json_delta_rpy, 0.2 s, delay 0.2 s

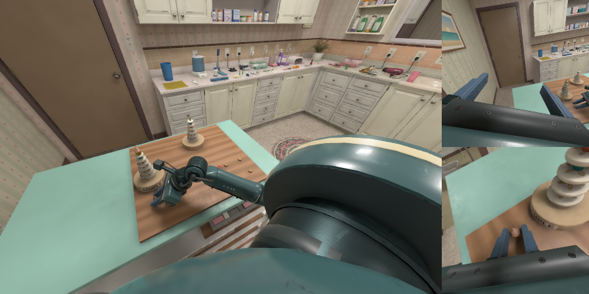R 450 -83 891, 45 59 -67, 79 -61 0, 27. L 338 367 1315, 93 -35 -7, -35 -86 -38, 110. Base. Head -43 40. Camera 91 -58 1362, 56 -52 -64, -68 -73 0

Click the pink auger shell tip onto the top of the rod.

{"right": {"grip": 0.19}}
